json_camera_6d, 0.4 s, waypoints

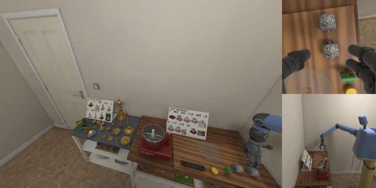R 802 477 701, 22 89 40, -42 46 -78, 68, tips 0 -46 177, 15 45 178, -15 45 178. Base. Camera 1758, -1 -87 -50
{"arm": {"position": [0.802, 0.477, 0.701], "rotation": [0.881, -0.004, -0.473, -0.419, 0.460, -0.783], "gripper": 0.068, "thumb": [0.000, -0.046, 0.177], "index": [0.015, 0.045, 0.178], "middle": [-0.015, 0.045, 0.178]}, "base": [0.000, 0.000, 0.000]}

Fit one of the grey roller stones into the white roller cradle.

{"arm": {"position": [0.876, 0.527, 0.704], "rotation": [0.933, -0.104, -0.345, -0.258, 0.476, -0.841], "gripper": 0.069, "thumb": [0.000, -0.046, 0.177], "index": [0.015, 0.045, 0.178], "middle": [-0.015, 0.045, 0.178]}, "base": [0.000, 0.000, 0.000]}
